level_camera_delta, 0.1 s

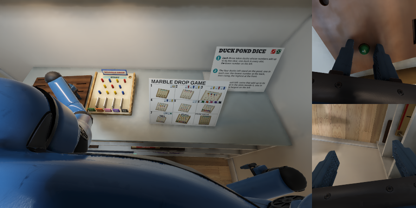R 479 749 -2, 0 100 0, -31 0 95, 94. L -544 744 459, 0 100 0, 45 0 89, 36. Base. Camera 776, 0 87 50, 100 0 0

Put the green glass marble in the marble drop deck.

L500500500500500500464 B500500500
